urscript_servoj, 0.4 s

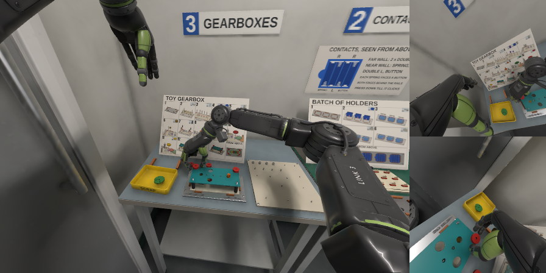R joints 101 50 -97 87 118 -63 -37, 522 -197 60, -2 -3 -100, 35 93 -3, 30, tips 15 24 124, 24 69 126, 6 69 125, -10 40 66, -21 39 60. L joints 132 -10 -82 32 96 -92 27, 523 -83 390, -1 0 -100, -94 34 1, 96, tips 15 12 123, 21 -106 124, 4 -106 125, -13 -107 121, -28 -104 102. Torso joints 258. Base. Camera 104 -41 444, 79 -37 -50, -42 -91 0
servoj([1.7613, 0.8754, -1.6874, 1.5157, 2.0542, -1.1074, -0.6489]) # right
rq_move(174) # right
set_thumb([0.015, 0.024, 0.124]) # right
set_index([0.024, 0.069, 0.126]) # right
set_middle([0.006, 0.069, 0.125]) # right
set_ring([-0.010, 0.040, 0.066]) # right
set_little([-0.021, 0.039, 0.060]) # right
servoj([2.3008, -0.1684, -1.4239, 0.5511, 1.6801, -1.5998, 0.4654]) # left
rq_move(0) # left
set_thumb([0.015, 0.012, 0.123]) # left
set_index([0.021, -0.106, 0.124]) # left
set_middle([0.004, -0.106, 0.125]) # left
set_ring([-0.013, -0.107, 0.121]) # left
set_little([-0.028, -0.104, 0.102]) # left
set_torso([0.258])
set_base([0.000, 0.000, 0.0000])

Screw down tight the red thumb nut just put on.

servoj([1.6553, 0.5966, -1.5544, 1.0282, 2.2324, -1.6932, -1.5400]) # right
set_middle([0.006, 0.070, 0.125]) # right
set_little([-0.021, 0.039, 0.059]) # right
servoj([2.3019, -0.1678, -1.4233, 0.5525, 1.6806, -1.6008, 0.4664]) # left
set_ring([-0.013, -0.106, 0.121]) # left
set_little([-0.028, -0.103, 0.103]) # left
set_base([0.000, 0.000, -0.0003])
